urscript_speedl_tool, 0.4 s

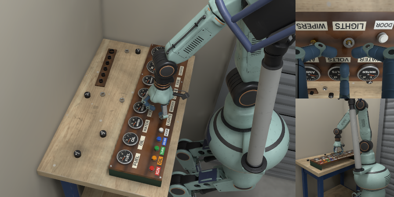R 96 996 802, 0 100 0, -68 0 -73, 29, tips 0 -23 132, 19 11 132, -19 11 132. Camera 1084, 4 75 66, 100 -5 0

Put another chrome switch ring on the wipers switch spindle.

speedl(in_tool([-0.258, 0.017, -0.016, 0.00, 0.00, 0.00]), a=5)
rq_move(189)
set_thumb([0.000, 0.002, 0.002])
set_index([0.000, 0.000, 0.000])
set_middle([0.000, 0.000, 0.000])
